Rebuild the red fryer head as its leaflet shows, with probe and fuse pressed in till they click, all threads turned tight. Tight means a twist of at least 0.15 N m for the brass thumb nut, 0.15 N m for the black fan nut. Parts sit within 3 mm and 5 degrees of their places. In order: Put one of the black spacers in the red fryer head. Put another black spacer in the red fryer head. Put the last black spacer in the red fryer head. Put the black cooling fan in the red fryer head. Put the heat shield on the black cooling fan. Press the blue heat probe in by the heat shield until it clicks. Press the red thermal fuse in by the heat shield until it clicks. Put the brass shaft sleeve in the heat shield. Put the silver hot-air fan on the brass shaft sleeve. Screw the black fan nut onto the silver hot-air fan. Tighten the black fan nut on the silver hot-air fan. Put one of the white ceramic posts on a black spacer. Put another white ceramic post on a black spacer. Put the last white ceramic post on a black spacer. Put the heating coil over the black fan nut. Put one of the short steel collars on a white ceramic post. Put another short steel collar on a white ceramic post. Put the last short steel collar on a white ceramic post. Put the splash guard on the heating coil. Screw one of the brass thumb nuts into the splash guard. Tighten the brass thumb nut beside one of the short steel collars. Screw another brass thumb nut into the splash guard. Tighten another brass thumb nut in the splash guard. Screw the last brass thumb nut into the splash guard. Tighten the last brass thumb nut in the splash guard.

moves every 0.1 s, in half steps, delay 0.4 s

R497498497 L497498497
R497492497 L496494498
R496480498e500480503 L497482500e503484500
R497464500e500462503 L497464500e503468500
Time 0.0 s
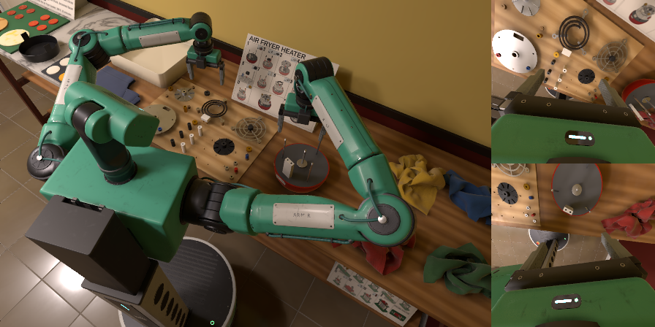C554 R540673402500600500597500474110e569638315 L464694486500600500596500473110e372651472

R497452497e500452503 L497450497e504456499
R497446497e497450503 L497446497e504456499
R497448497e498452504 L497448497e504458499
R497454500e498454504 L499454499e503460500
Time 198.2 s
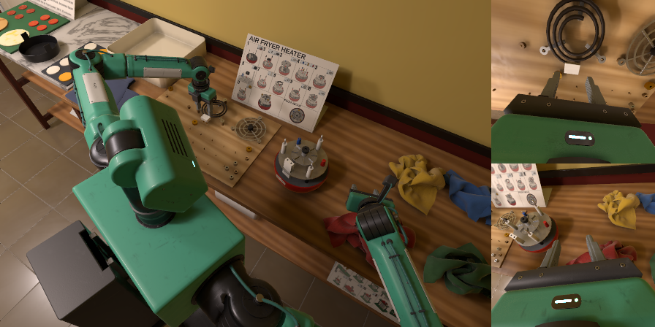C554 R589696367523559577596500471052e591673234 L457739488500600499584499445052e372659458

hold
hold
L503498497
hold
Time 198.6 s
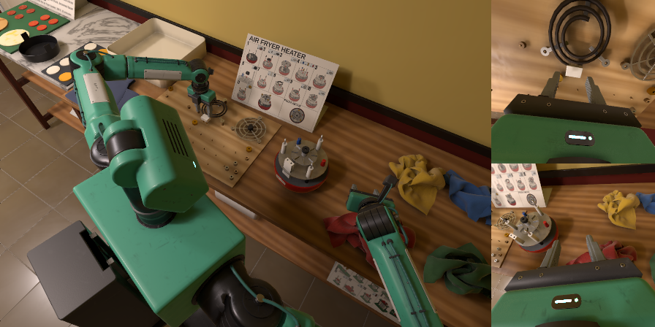C554 R589696367523559577596500471052e591673234 L457739488501600500584499446052e372659458

hold
hold
L500518497
L500540497500502500500
L500546497
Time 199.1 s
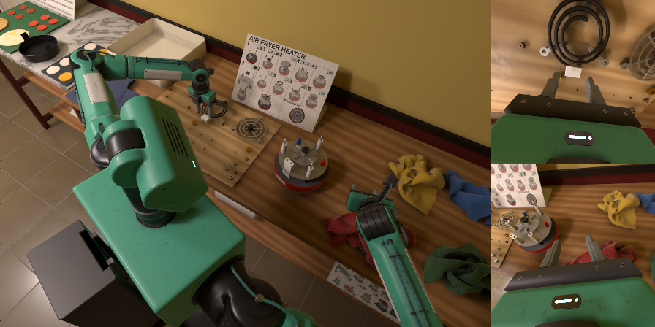C554 R589696367523559577596500471052e591673234 L457739488501600500584499446052e372659458

L501534499
L499518499
hold
hold
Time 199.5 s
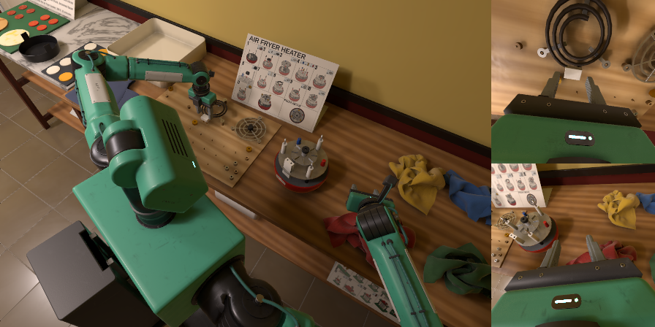C554 R589696367523559577596500471052e591673234 L458745488500600500584499445052e374661459

L500498497500500500460
L500498497500500500460
L499498499500500500460
L499496499500500500490
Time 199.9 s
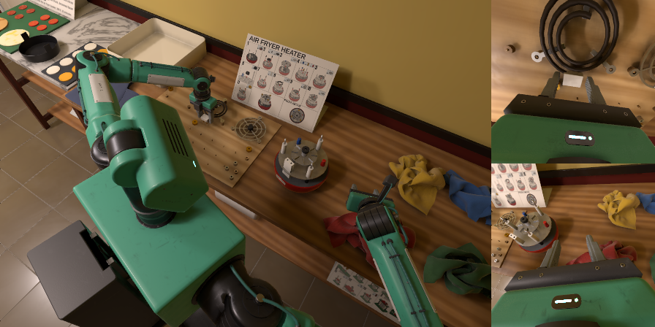C554 R589696367523559577596500471052e591673234 L458749488501600500584499445052e375661459

L499496499500500500490
L499498499500500500490
hold
hold
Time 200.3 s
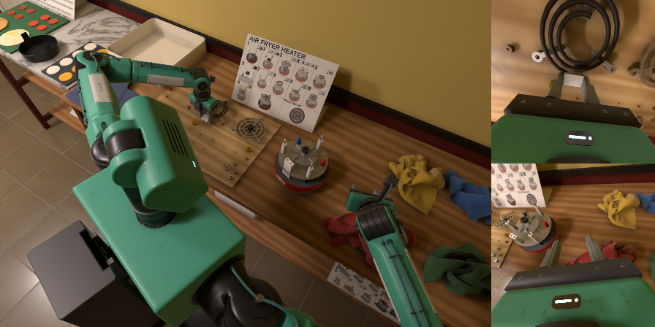C554 R589696367523559577596500471052e591673234 L458749488500600499584499445035e375661459

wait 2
L502472496
L505446493
L520432480501502499500
L536430465501506499500
L555432448501508499500e530482513
L566436439500508500500e540476518
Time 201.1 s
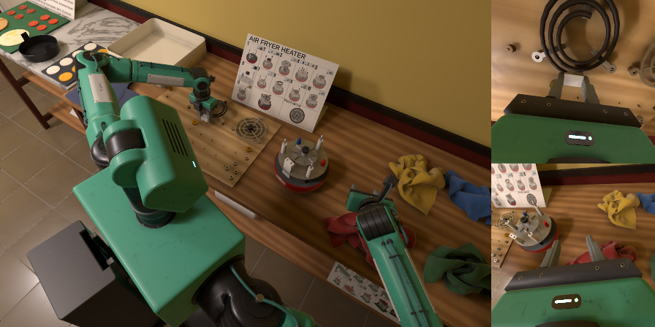C554 R589696367523559577596500471052e591673234 L458746488500600499584499445035e374660459

L571442432500508500500e554478522
L572446431500508500500e557480522
L574448429501510499500e565480522
L574450429500510500500e572476521
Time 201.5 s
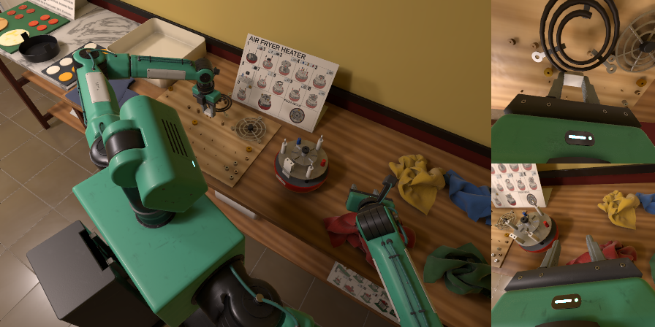C554 R589696367523559577596500471052e591673234 L466732480501600500581499442035e378657461

L574454429500508500500e578474519
L576454429500508500500e584474516
L578454428501508499500e584474513
L577458427501508499500e589474509
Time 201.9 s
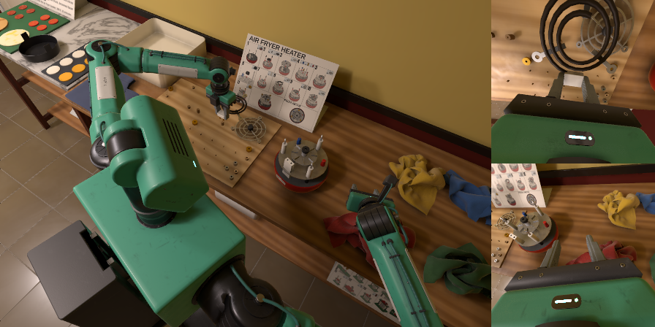C554 R589696367523559577596500471052e591673234 L482721465500600500577500436035e391652465

L575460428501510499500e592472504
L577462427499510499500e598474499
L578464425499508499500e601474493
L578466425500508500500
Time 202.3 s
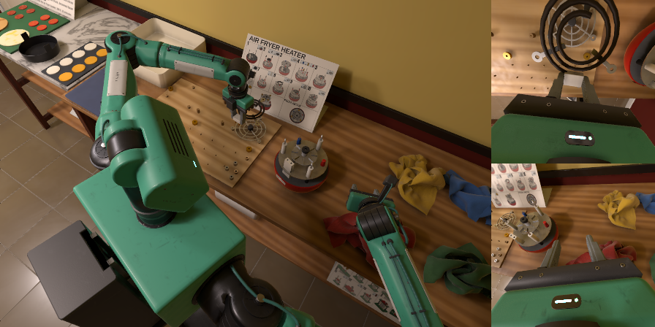C554 R589696367523559577596500471052e591673234 L498712450500600500573500432035e409647467

L578470425501508499500
L578476425500508497500
L577482424500508497500e601486472
L574490426500508500500e601488466
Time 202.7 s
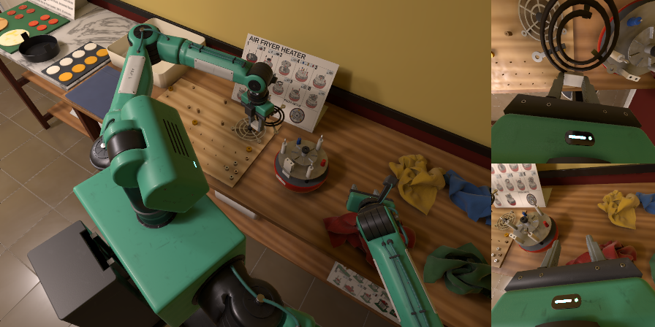C554 R589696367523559577596500471052e591673234 L514705435500600500569500428035e430641466

L565508437501508499500e587500468
L551524452500508497500e567512476
L527534473
L508534491
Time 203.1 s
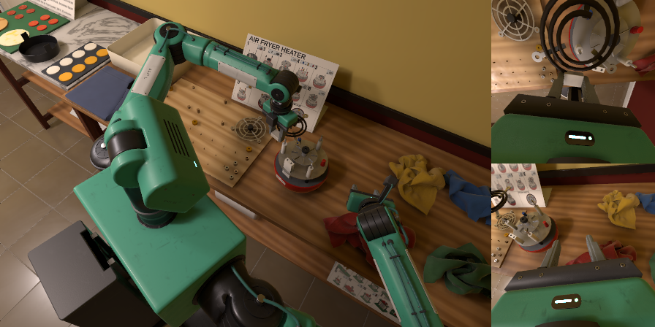C554 R589696367523559577596500471052e591673234 L531701419500600500564500423035e451638460

L497522500
hold
hold
hold
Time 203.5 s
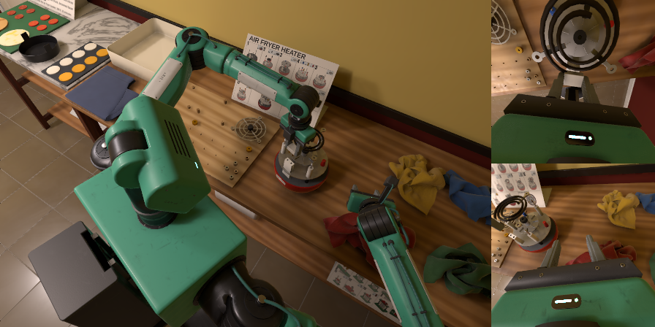C554 R589696367523559577596500471052e591673234 L541706410500600500561500421035e461641457

hold
hold
L494498502
hold
